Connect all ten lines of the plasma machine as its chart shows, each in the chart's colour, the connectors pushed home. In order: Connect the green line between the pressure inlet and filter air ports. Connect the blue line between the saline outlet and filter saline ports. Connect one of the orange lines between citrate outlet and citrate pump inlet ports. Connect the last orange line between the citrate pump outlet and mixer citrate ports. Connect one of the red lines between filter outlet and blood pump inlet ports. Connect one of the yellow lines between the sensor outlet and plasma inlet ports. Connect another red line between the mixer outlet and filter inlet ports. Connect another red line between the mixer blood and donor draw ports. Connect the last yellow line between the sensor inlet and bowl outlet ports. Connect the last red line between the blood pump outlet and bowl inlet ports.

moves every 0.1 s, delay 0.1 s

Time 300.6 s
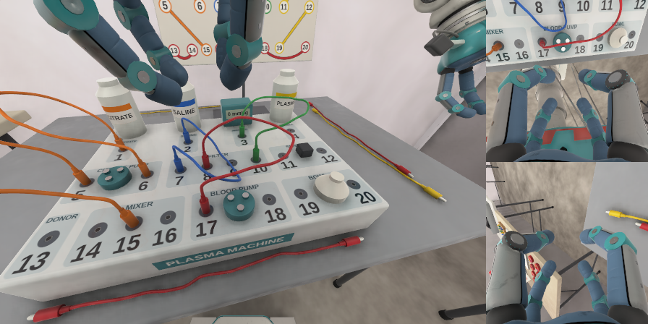C540 R602525315525567430551553568044t500471623i529500623m500529623r471500624e604452291 L494505281520598504556485582041t500527623i527500623m500473623r473500623e419421284 E500541

hold
hold
R499505499 B500500500
R499512498
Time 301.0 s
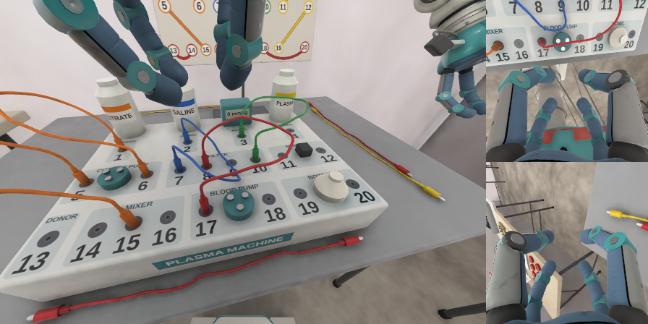C540 R602525315525567430551553568044t500471623i529500623m500529623r471500624e604452291 L494505281521598504555485582041t500527623i527500623m500473623r473500623e419421284 E500541

R500523496
R497535501500499500500 L499499500
R497543505
R498545503501499500500 L499499499500499500500
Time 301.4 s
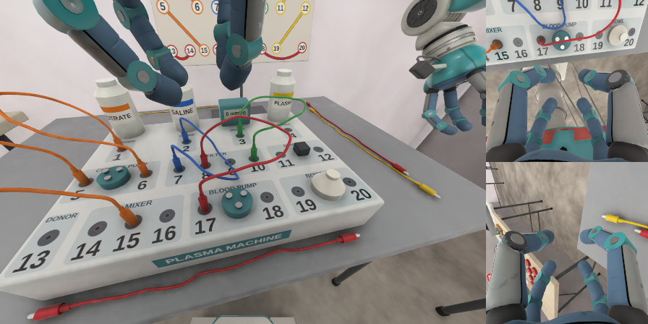C540 R601536315525567430551553568044t500471623i529500623m500529623r471500624e602459293 L494505281520598504555485582041t500527623i527500623m500473623r473500623e418421284 E500541

R500543499
R501538499 L501498498
R501528500 L501499500500501500500
R500518500
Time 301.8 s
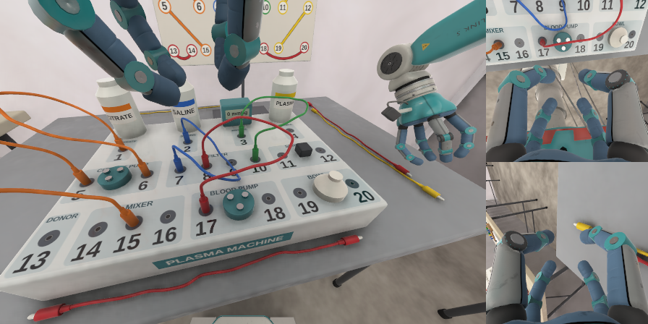C540 R601555316525567430550553569044t500471623i529500623m500529623r471500624e597476295 L494505281520598504555485582041t500527623i527500623m500473623r473500623e418421284 E500541

R500507499
hold
hold
hold
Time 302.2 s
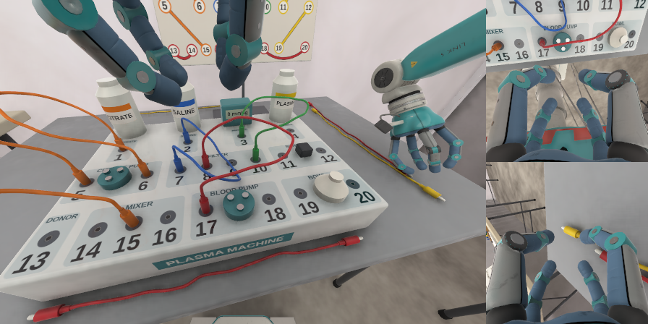C540 R601560316525567430550553569044t500471623i529500623m500529623r471500624e595480295 L494505281521598504556485582041t500527623i527500623m500473623r473500623e418421284 E500541

R502502494500501499500t500504500i495500500m500496500r505500500
R504505487t500504499i494500498m500495498r506500498
R506509482499500500500t500510497i485500495m500485495r515500495e509496497
R507511481499500500500t500502499i497500499m500497499r504500499
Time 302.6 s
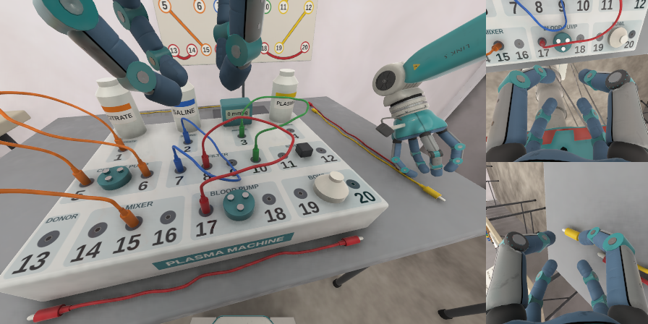C540 R602561313525567430551552568039t500474623i526500623m500526623r474500623e597480294 L494505281521598504556485582041t500527623i527500623m500473623r473500623e419421284 E500541

R505512485t500508497i489500496m500489496r511500496
R503512491t500497501i504500502m500505502r496500502
R501509495t500497502i505500503m500505503r494500503e503511497
R500506497i507500503r493500503e503510497
